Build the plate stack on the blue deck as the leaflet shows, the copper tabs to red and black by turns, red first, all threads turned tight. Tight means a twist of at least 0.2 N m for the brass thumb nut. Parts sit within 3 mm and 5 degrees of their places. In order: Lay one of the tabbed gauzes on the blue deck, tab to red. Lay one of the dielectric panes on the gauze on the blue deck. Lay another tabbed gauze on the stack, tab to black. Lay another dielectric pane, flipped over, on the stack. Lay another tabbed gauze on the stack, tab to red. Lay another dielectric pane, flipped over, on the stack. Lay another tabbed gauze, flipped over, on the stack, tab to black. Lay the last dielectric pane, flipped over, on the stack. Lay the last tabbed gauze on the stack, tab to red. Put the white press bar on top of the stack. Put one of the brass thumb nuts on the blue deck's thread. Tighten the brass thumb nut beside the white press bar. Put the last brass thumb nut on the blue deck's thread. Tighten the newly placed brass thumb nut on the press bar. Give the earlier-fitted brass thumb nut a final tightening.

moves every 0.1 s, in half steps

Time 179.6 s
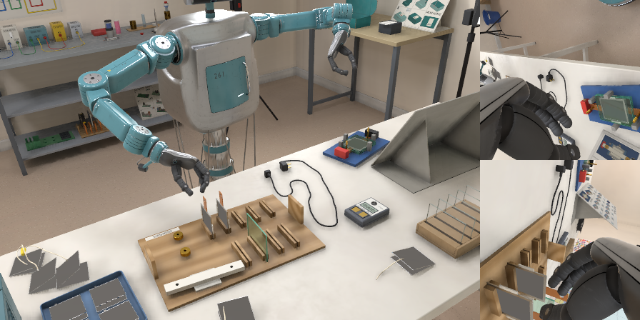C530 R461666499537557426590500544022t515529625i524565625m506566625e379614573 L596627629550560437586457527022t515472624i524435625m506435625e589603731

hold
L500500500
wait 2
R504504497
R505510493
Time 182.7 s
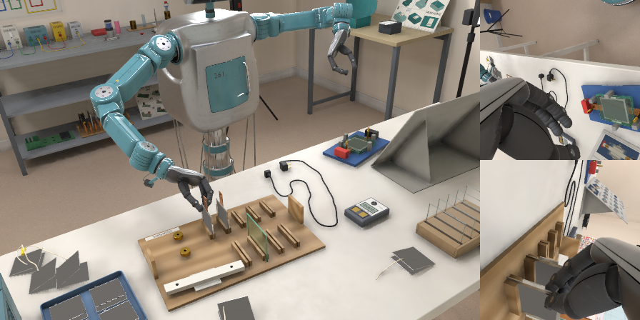C530 R464676492536557426590500544000t515542625i524554626m506555625e388624570 L596627629550560437586457527022t515472624i524435625m506435625e589603731

R500498500
R500494500
R500484500500500502500
R500474500e492496503
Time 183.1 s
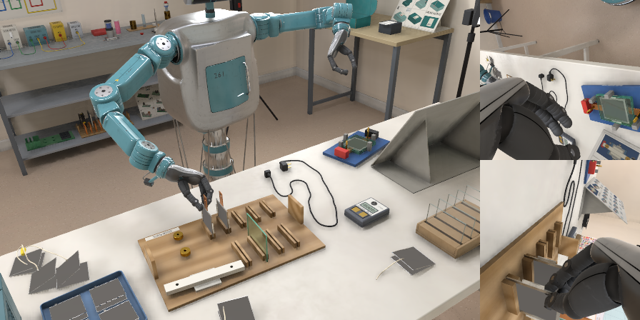C530 R464675492536557426590500544000t515541625i525553626m507554625e387623570 L596627629550560437586457527022t515472624i524435625m506435625e589603731

R500462500e490488502
R498452500
R500436502498498502500
R501426508497496507500
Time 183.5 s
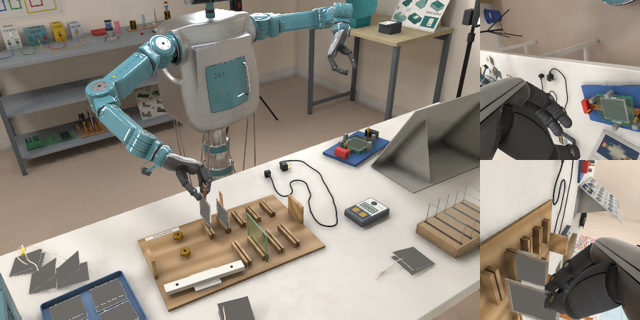C530 R464664492536558426590501544000t515541625i525553626m507554625e385619570 L596627629550560437586457527022t515472624i524435625m506435625e589603731

R505414519496490515500
R507408533495486521500
R510412551492484528500
R513424569491484532500
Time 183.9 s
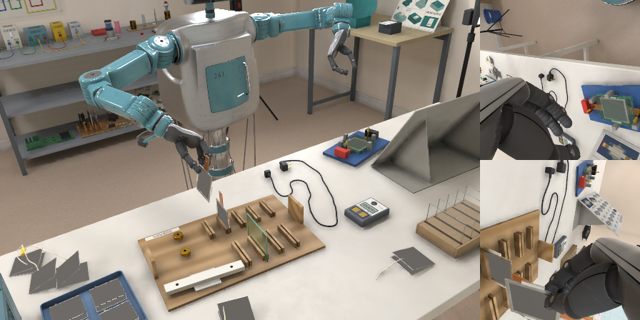C530 R466645499534560427584516552000t515541625i525553626m507554625e382610571 L596627629550560437586457527022t515472624i524435625m506435625e589603731

R517444582491482532500
R518466590491482532500
R518490588492484529500
R514506577494486525500
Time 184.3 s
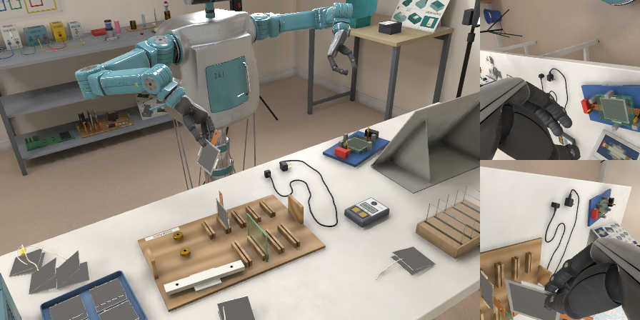C530 R469637517528562426571538559000t515541625i525553626m507554625e380607571 L596627629550560437586457527022t515472624i524435625m506435625e589603731

R510512553496488517500
R507514531498492510500
R504510514
hold
